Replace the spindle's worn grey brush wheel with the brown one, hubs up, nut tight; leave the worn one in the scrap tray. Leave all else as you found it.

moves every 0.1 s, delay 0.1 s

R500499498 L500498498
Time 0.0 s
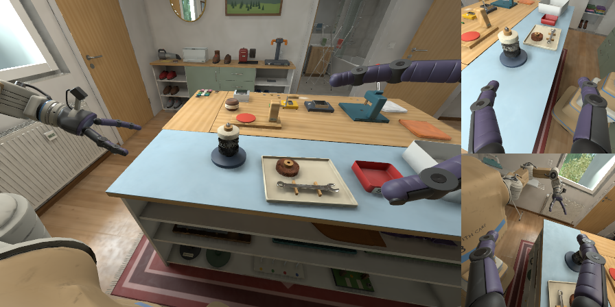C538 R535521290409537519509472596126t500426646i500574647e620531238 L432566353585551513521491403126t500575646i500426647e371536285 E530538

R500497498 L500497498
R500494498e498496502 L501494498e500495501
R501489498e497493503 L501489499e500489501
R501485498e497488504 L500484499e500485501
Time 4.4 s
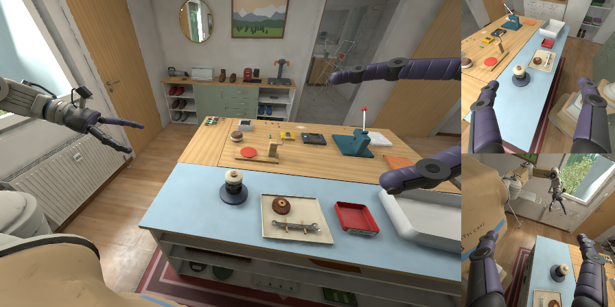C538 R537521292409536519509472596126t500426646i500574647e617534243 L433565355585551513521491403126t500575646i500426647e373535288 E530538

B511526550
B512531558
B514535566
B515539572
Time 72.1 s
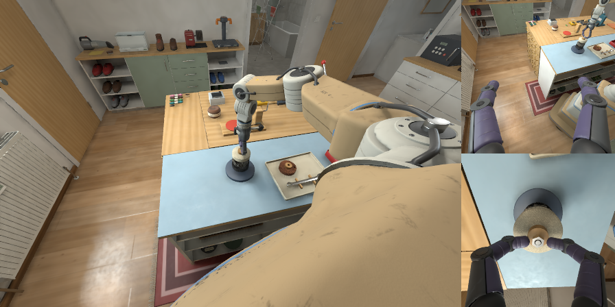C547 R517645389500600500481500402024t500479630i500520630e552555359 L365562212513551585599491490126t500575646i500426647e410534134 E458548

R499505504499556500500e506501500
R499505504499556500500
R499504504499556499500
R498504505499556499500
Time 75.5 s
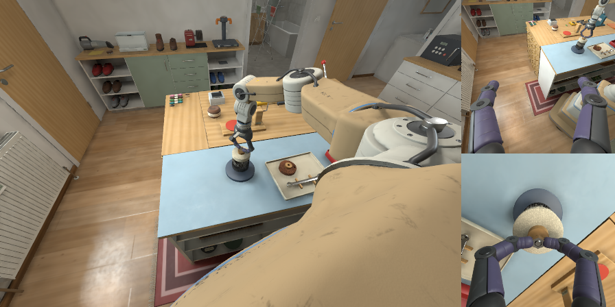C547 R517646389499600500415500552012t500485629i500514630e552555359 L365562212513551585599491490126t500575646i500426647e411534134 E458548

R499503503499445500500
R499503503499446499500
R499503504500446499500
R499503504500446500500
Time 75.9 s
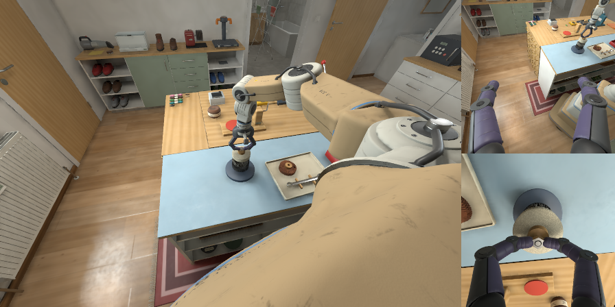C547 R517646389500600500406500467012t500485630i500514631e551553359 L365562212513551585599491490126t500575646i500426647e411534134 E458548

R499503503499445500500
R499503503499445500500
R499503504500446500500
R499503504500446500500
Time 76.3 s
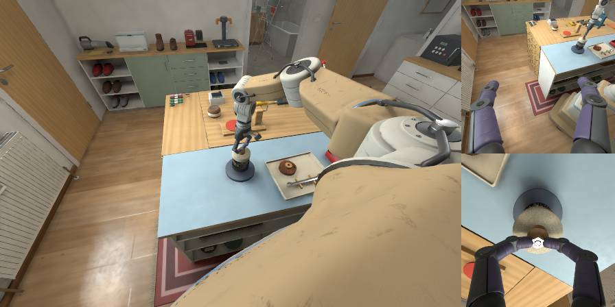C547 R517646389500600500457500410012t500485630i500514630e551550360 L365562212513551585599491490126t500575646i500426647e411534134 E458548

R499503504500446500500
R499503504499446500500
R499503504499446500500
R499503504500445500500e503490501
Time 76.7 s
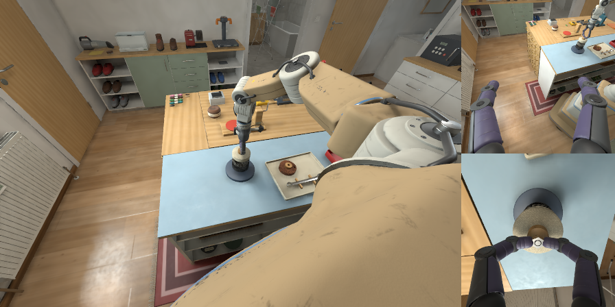C547 R517645389500600500534500406012t500485630i500514631e549548360 L365562212513551585599491490126t500575646i500426647e411534134 E458548

R499503504500446500500e504493501
R499503504500446500500e504493501
R499503504500445500500e503492502
R499503504499445500500e502493501
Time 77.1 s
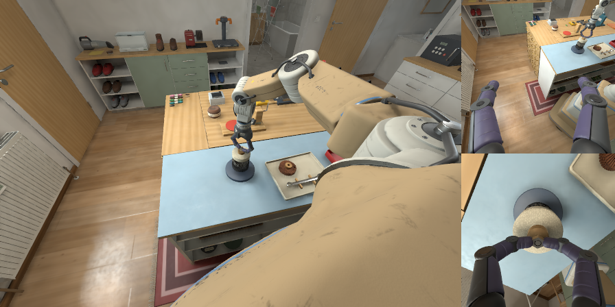C547 R517645389500600500590500457012t500485630i500514631e550548360 L365562212513551585599491490126t500575646i500426647e411534134 E458548

R499503504499444500500e503493500
R499503504499445500500e502491500
R499503503500449500500e505492501
R499503503500467500500
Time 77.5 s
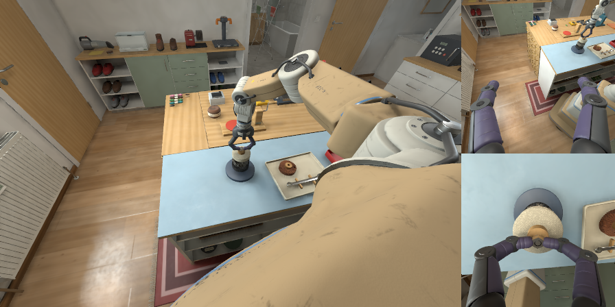C547 R517645389500600500597500523012t500485630i500514631e550548360 L365562212513551585599491490126t500575646i500426647e411534134 E458548

R499504504499486500500
hold
hold
hold
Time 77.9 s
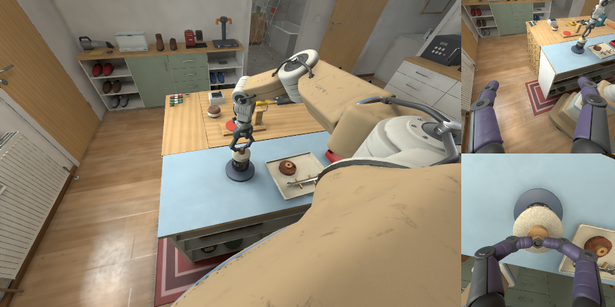C547 R517645389500600500590500543012t500485630i500514631e549548360 L365562212513551585599491490126t500575646i500426647e411534134 E458548

R499502503
R499500503
R499498504
R499498504
R499499503
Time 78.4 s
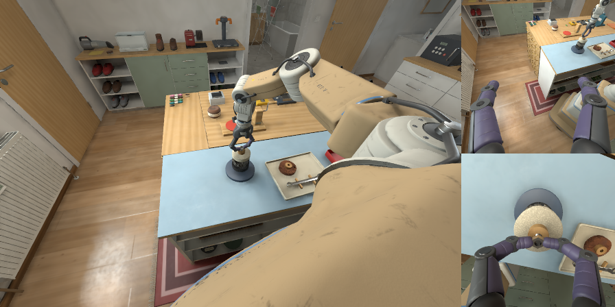C547 R517644389500600500590500543012t500485630i500514631e550547360 L365562212513551585599491490126t500575646i500426647e411534134 E458548

R499499503
R499499504
R499499504
hold
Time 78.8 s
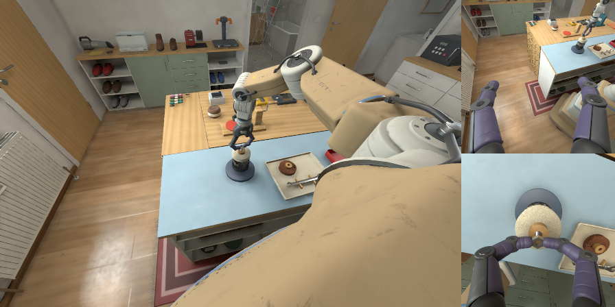C547 R517642389500600500590500543012t500485630i500514630e551545360 L365562212513551585599491490126t500575646i500426647e411534134 E458548

hold
hold
R501493497500503500500
R503484488500505499500
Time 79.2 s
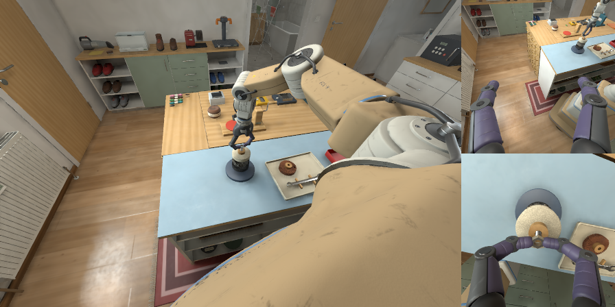C547 R517641389500600500590500543012t500485630i500514630e552544361 L365562212513551585599491490126t500575646i500426647e411534134 E458548

R506487471499507499500
R509497456499508500500i500490494
R511502449499509500500
R511504447499509500500
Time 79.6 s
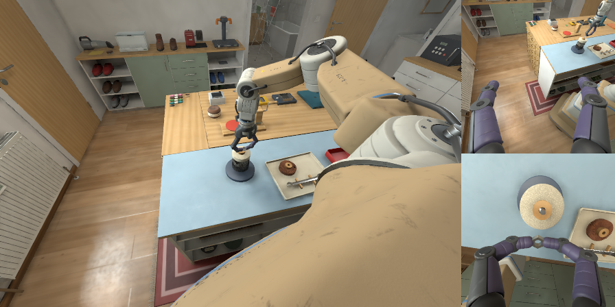C547 R521636372500600501595499532012t500485630i500513630e565541360 L365562212513551585599491490126t500575646i500426647e410534134 E458548

R510516452499510500500
R508530460498510500500
R505544474498510500500
R502553487498509500500
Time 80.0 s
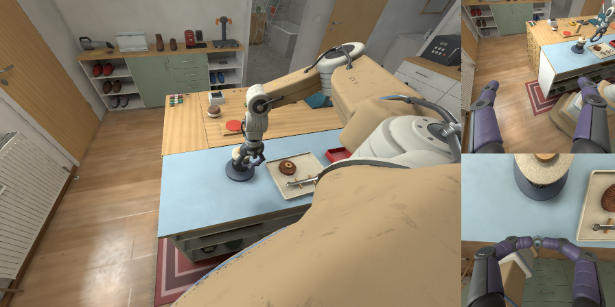C547 R524644355500600501598499520012t500485630i500513630e569547360 L365562212513551585599491490126t500575646i500426647e410534135 E458548

R502558493499509500500
R502559495499508500500t500505498i500491496e477529498
R501554496500507501500
R500546498500504501500
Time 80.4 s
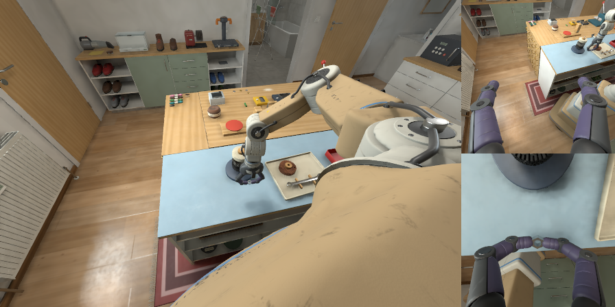C547 R525666352501600499600499508012t500485630i500513630e562560358 L365562212513551585599491490126t500575646i500426647e410534134 E458548

R500539500500502500500
R500532502
R500525502
R501520502
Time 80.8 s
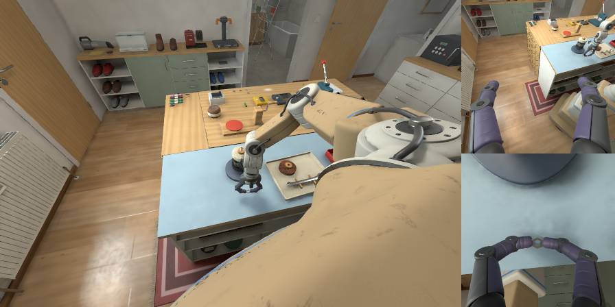C547 R525681351501600499600499505012t500485630i500513630e558568356 L365562212513551585599491490126t500575646i500426647e410534134 E458548

R500513502
hold
hold
R500503502
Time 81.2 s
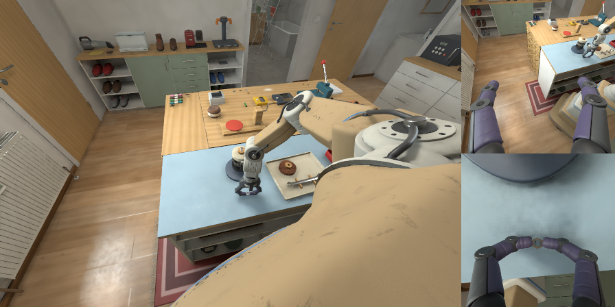C547 R525684351501600500600499505012t500485630i500513630e557570355 L365562212513551585599491490126t500575646i500426647e410534134 E458548

hold
hold
R500504502
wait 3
R500504501
R500505502500500501500
R500506502
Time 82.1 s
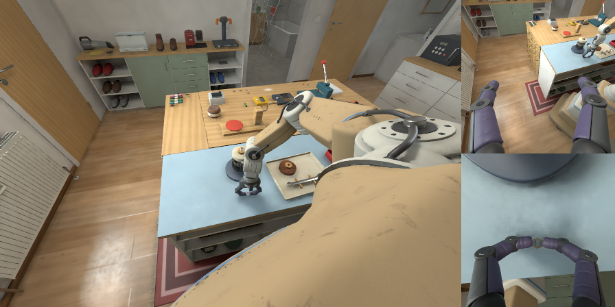C547 R525684351500600500600500505012t500485630i500513630e557570355 L365562212513551585599491490126t500575646i500426647e410534134 E458548

R500507502
R500507501
R500506501
R500506502
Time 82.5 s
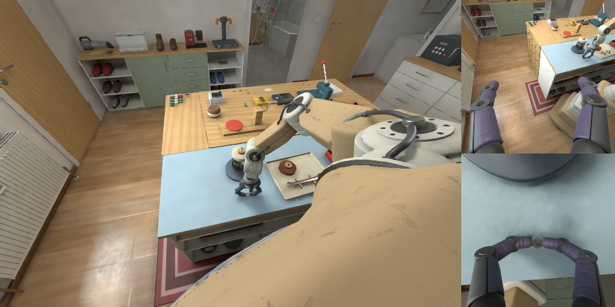C547 R525685351500600500600500505012t500485630i500513630e557571355 L365562212513551585599491490126t500575646i500426647e410534134 E458548

R499506502
R500506502
hold
R500502503500500500500
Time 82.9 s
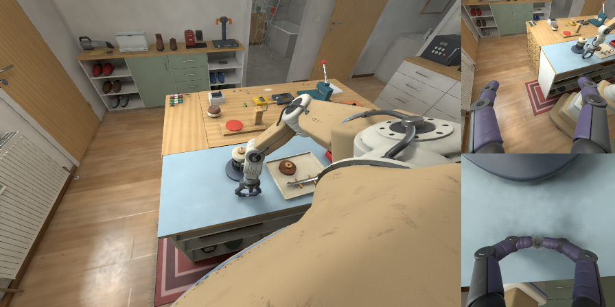C547 R525686351499600500600501505012t500485630i500513630e557572354 L365562212513551585599491490126t500575646i500426647e410534134 E458548

hold
R500503502
Rt500506497i500492497
hold
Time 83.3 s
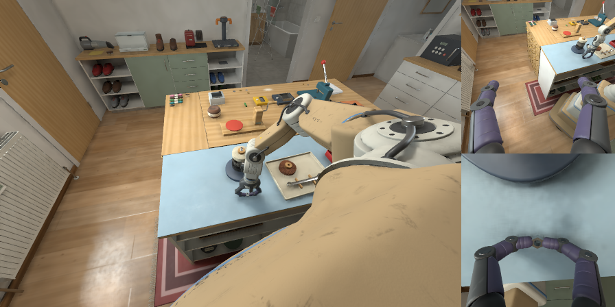C547 R525686351499600500600501505012t500485630i500513630e557572354 L365562212513551585599491490126t500575646i500426647e410534134 E458548

hold
R500503502499501499500t500505497i500492496
Rt500502499i500496498
Rt500499500i500501500
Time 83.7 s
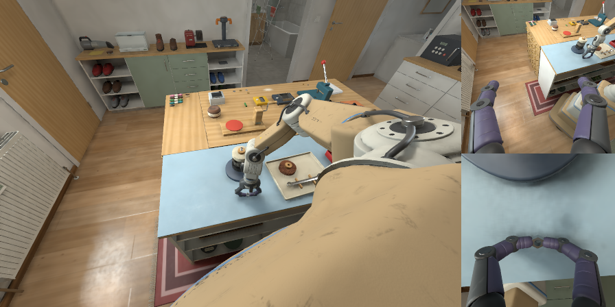C547 R525686351500600500600500504013t500484630i500514631e557572354 L365562212513551585599491490126t500575646i500426647e410534134 E458548

Rt500497500i500502500
Rt500495500i500504500
R500502502t500493500i500508499
R500493502t500496500i500507500
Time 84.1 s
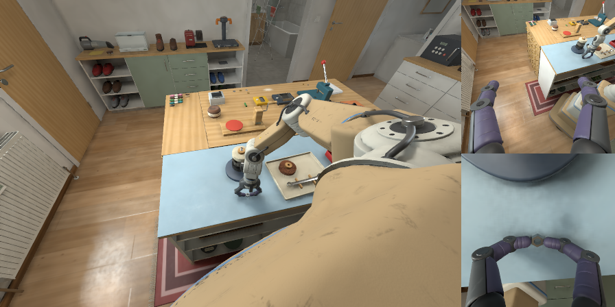C547 R525686351500600500600500504022t500479630i500518631e557571354 L365562212513551585599491490126t500575646i500426647e410534134 E458548

R499482502i500504500
R499473502
R500469502
R500468502
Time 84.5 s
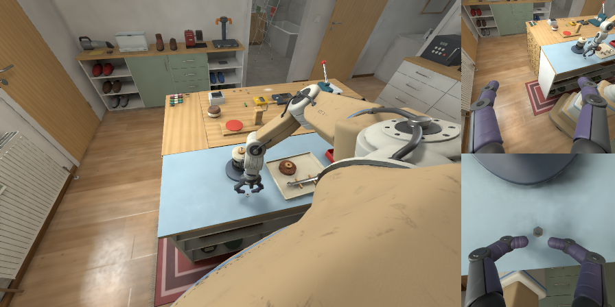C547 R525675351500600500600500504028t500477630i500522631e561564357 L365562212513551585599491490126t500575646i500426647e410534134 E458548

R500468503
R500474503
R500480502499500499500
R500490502
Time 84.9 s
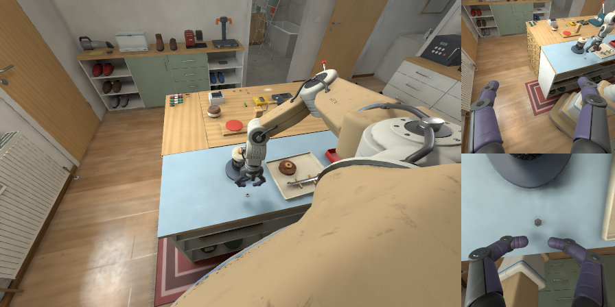C547 R524662351500600500600500504028t500477630i500522631e566557359 L365562212513551585599491490126t500575646i500426647e410534134 E458548

hold
hold
hold
Rt500498502i500502502
Rt500488511i500513511
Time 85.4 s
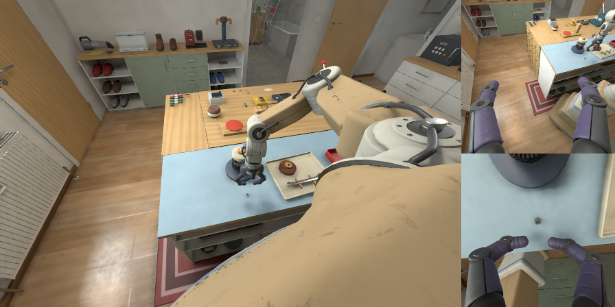C547 R525661351500600500600500504029t500477631i500522631e566556359 L365562212513551585599491490126t500575646i500426647e410534134 E458548

Rt500471516i500532517
Rt500461513i500539513
Rt500464504i500533505
Rt500478499i500522499
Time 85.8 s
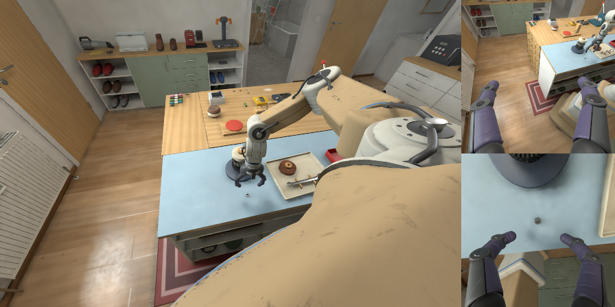C547 R525661351500600500600500504110t500436648i500562648e566556359 L365562212513551585599491490126t500575646i500426647e410534134 E458548

Rt500490498
hold
hold
R500502502500500500500i500499500
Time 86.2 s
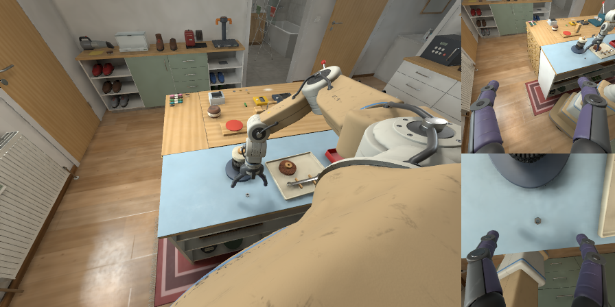C547 R525661351500600500600500504126t500426646i500573647e566556359 L365562212513551585599491490126t500575646i500426647e410534134 E458548

R499494503503499501500t500513500i500488500
R499485505507498502500
R499481506509498503500t500511500i500490500
R500480507510498503500t500507500i500490500
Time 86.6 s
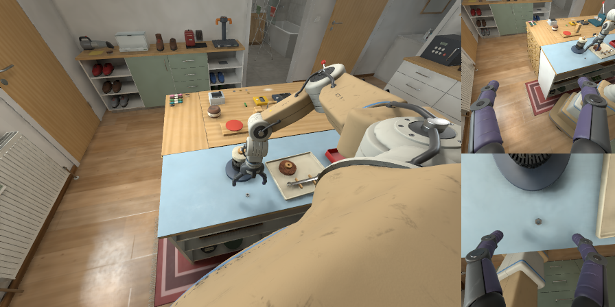C547 R524655352497600509600502507105t500439646i500561647e570553358 L365562212513551585599491490126t500575646i500426647e410534134 E458548

R500479507510498503500t500505500i500489500
R499479507510497503500t500505500i500490500e492487503
R500482508510497502500t500506500i500490500
R500484510510497502500t500507500i500489500
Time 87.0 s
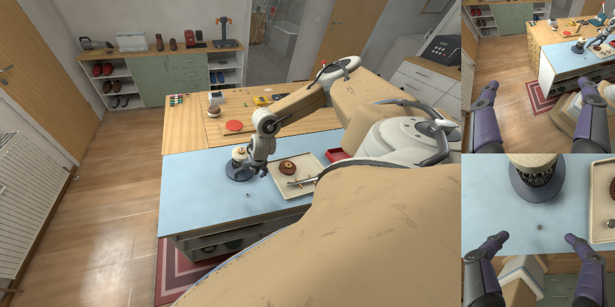C547 R524645354492597524599505512085t500446646i500549647e574548358 L365562212513551585599491490126t500575646i500426647e410534135 E458548

R499486513510497502500t500508500i500489500
R499490515510495501500t500508500i500489500
R499495517510494500500t500508500i500495500
R499498520511494500500t500507500i500496500
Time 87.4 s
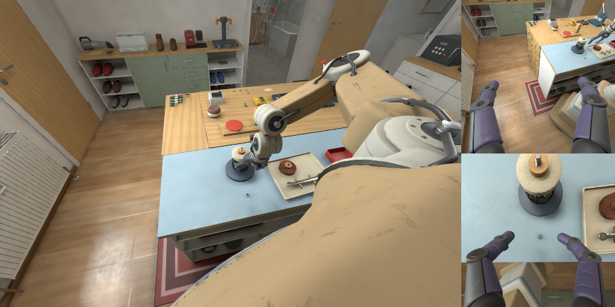C547 R523639359489592536599506516065t500455646i500537647e575547358 L365562212513551585599491490126t500575646i500426647e410534135 E458548

R498502523511494500500t500508500
R499506526510494500500t500504500
R499509527510494500500t500501499i500498499
R500510528511495501500t500504499i500493498
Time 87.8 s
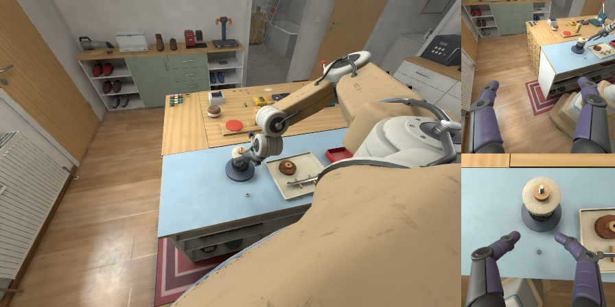C547 R521637369484584551597504523055t500463646i500534647e577548357 L365562212513551585599491490126t500575646i500426647e410534135 E458548

R500510527510497501500t500502500i500500499
R500510527510498502500i500502500
R499509526510497502500
R499509526511497502500e502511498
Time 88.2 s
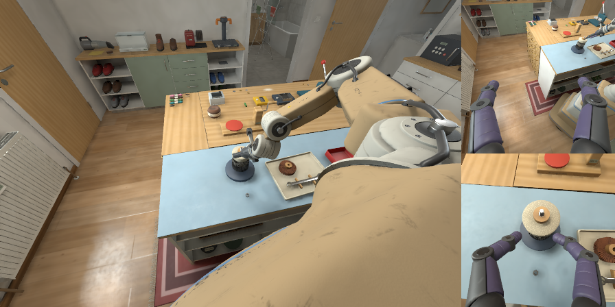C547 R519638378481576562596503526052t500465646i500533646e579550356 L365562212513551585599491490126t500575646i500426647e410534134 E458548

R497507525511497503500e500513497
R497507521510497503500e495510500
R498511516508497501500e489509502
R498516510e485510503
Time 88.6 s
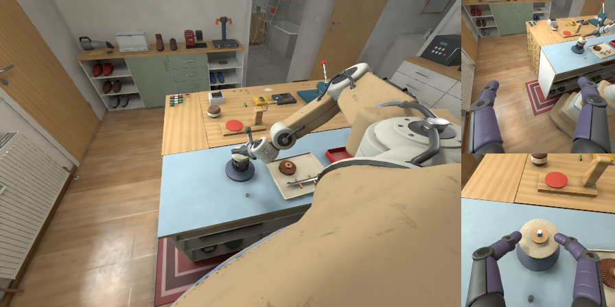C547 R518639386476566571595501531053t500465646i500534646e580555355 L365562212513551585599491490126t500575646i500426647e410534134 E458548

R497518507e482509504
R497518504
R498512503
hold
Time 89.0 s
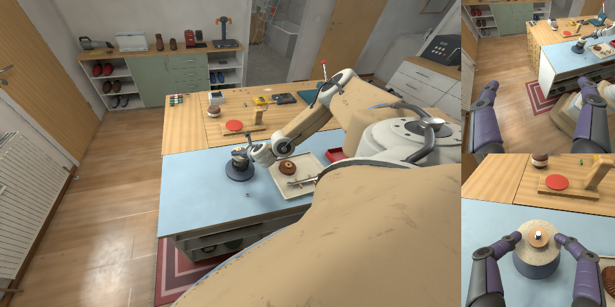C547 R518645388476565572595500531053t500465646i500534646e576557356 L365562212513551585599491490126t500575646i500426647e410534134 E458548

hold
hold
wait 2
R498503504
hold
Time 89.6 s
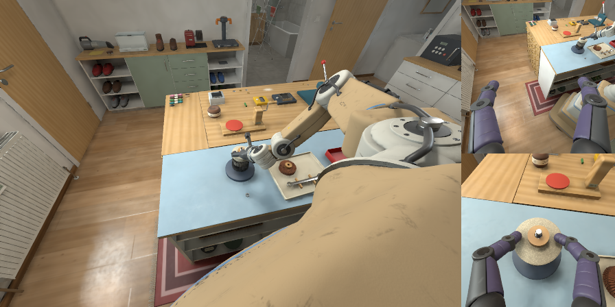C547 R517645388476565572595500532053t500465646i500534646e576557356 L365562212513551585599491490126t500575646i500426647e410534134 E458548

R498502503
hold
hold
Rt500505500i500496500
hold
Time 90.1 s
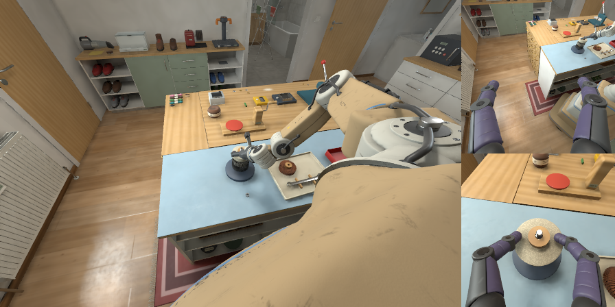C547 R517645388476565572595500532048t500467646i500533646e576557356 L365562212513551585599491490126t500575646i500426647e410534134 E458548

Rt500505500i500495500
Rt500505500i500496500
Rt500505500i500496500
Rt500505500i500496500
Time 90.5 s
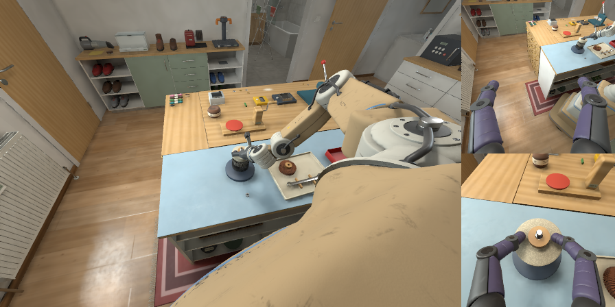C547 R517645388476565572595500532038t500473646i500528646e576557356 L365562212513551585599491490126t500575646i500426647e410534134 E458548

Rt500505500i500496500
Rt500505500i500496500
Rt500505500i500496500
Rt500504499i500494499
R499503503t500512495i500481494
